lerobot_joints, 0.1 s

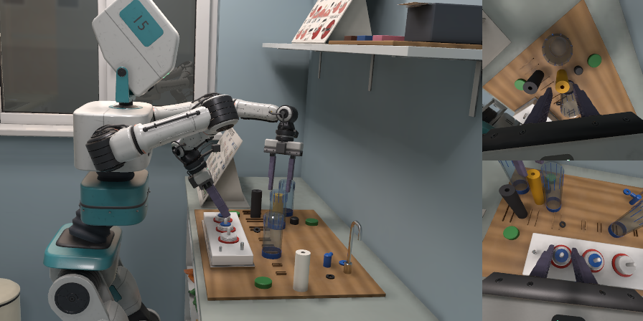R joints 112 2 -111 124 -112 78 -56, 385 19 85, 54 2 -84, 4 -100 0, 44. L joints 102 20 -103 55 -66 88 -82, 582 137 135, -8 -16 -98, 90 -43 0, 52. Torso joints 327. Base. Camera 253 -1618 619, 11 97 -22, 99 -10 5
{"right_j1.pos": 111.7, "right_j2.pos": 2.4, "right_j3.pos": -110.8, "right_j4.pos": 123.6, "right_j5.pos": -111.7, "right_j6.pos": 78.1, "right_j7.pos": -56.5, "right_grip.pos": 34, "left_j1.pos": 101.9, "left_j2.pos": 20.0, "left_j3.pos": -103.0, "left_j4.pos": 55.2, "left_j5.pos": -65.8, "left_j6.pos": 87.8, "left_j7.pos": -81.7, "left_grip.pos": 40, "t1.pos": 327.2, "forward.pos": 0.0, "left.pos": 0.0, "turn_left.pos": 0.0}

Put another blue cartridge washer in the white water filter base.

{"right_j1.pos": 112.2, "right_j2.pos": 2.8, "right_j3.pos": -110.2, "right_j4.pos": 123.6, "right_j5.pos": -111.0, "right_j6.pos": 78.1, "right_j7.pos": -57.1, "right_grip.pos": 34, "left_j1.pos": 102.0, "left_j2.pos": 20.0, "left_j3.pos": -103.0, "left_j4.pos": 55.3, "left_j5.pos": -65.8, "left_j6.pos": 87.9, "left_j7.pos": -81.7, "left_grip.pos": 40, "t1.pos": 327.1, "forward.pos": -0.2, "left.pos": 0.0, "turn_left.pos": 0.0}
